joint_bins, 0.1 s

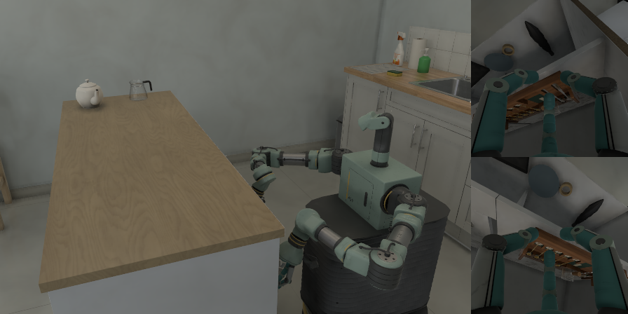R joints 84 40 -79 117 -153 110 128, 549 -168 655, 48 1 -88, -2 100 1, 36, tips 0 -26 147, 22 12 147, -23 13 147. L joints 90 43 -87 118 -148 104 134, 543 183 657, 47 0 -88, -1 100 0, 35, tips 0 26 146, 22 -13 147, -22 -13 147. Torso joints 23. Base. Camera 1005 1155 1598, -29 -87 -41, -95 32 -1

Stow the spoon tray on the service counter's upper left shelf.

128 129 128 134 126 131 132 63 128 128 128 128 128 128 128 128 128 129 129 126 134 127 129 132 63 128 128 128 128 128 128 128 128 128 130 128 128 128
